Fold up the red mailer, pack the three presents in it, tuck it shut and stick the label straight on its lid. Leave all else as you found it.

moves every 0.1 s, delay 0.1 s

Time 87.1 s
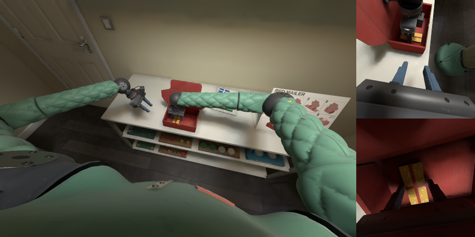C555 R497687379500600500597500475060e611599335 L453654378558581492475509404040e326589302 E512554

R501444499e504471509
R505448497500498500510
R526467493500491500500
R549487489500483499500
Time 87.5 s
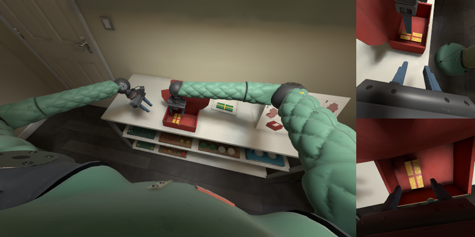C555 R499665378500600501598500478073e616588337 L453654378558581492475509404040e326589302 E512554

R562497487500479500500e548487477
R564498486500478500500e548485474
R562498485499479500500e545486472
R560498486499479499500e543485471
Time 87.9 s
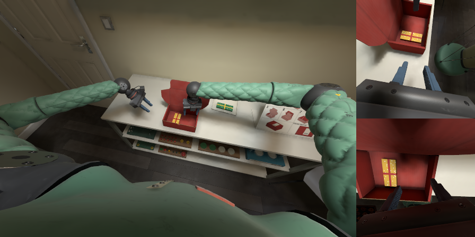C555 R524664373500600501600500509073e636581327 L453654378558581492475509404040e325590302 E512554

R562498487500478499500e542486468
R561498488500478500500e540487466
R559498496500479500500e534486469
R554498507500479499500
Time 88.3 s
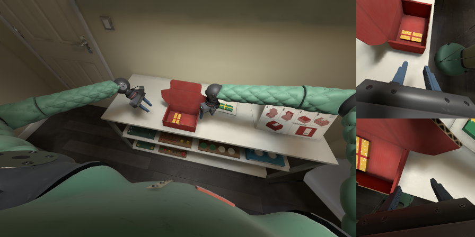C555 R551663369500600501591500540073e656574312 L453654378558581492475509404040e325589302 E512554

R548497521500479499500
R544497534499478500500
R540497544500478500500
R538497548500478499500e494493509
